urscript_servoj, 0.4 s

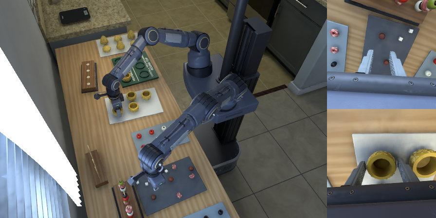R joints -13 70 13 48 -33 72 31, 627 -20 38, 0 0 -100, 0 -100 0, 67. L joints 21 56 -11 22 -9 93 -17, 599 507 166, 0 0 -100, 19 -98 0, 33. Torso joints 536. Base. Camera 716 932 1191, -22 -59 -78, -93 36 0
servoj([-0.2191, 1.2214, 0.2342, 0.8461, -0.5817, 1.2574, 0.5472]) # right
rq_move(101) # right
servoj([0.3646, 0.9695, -0.1963, 0.3877, -0.1515, 1.6298, -0.2918]) # left
rq_move(178) # left
set_torso([0.536])
set_base([0.000, 0.000, 0.0000])

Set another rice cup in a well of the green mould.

servoj([-0.2212, 1.2167, 0.2302, 0.8558, -0.5842, 1.2499, 0.5590]) # right
rq_move(129) # right
servoj([0.3647, 0.9699, -0.1963, 0.3868, -0.1515, 1.6304, -0.2918]) # left
